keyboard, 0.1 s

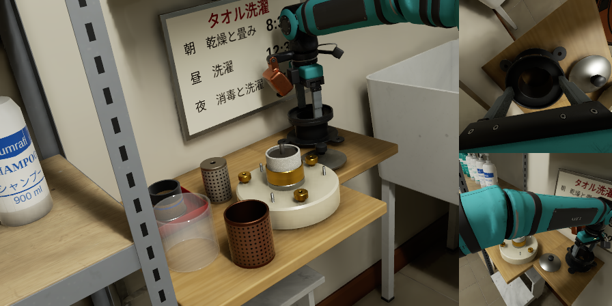R 142 430 1195, 0 100 0, 26 0 -96, 91. Camera 518, -6 40 91, 99 16 0

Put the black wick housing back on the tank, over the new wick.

> d11 r11 s15 e3 z12
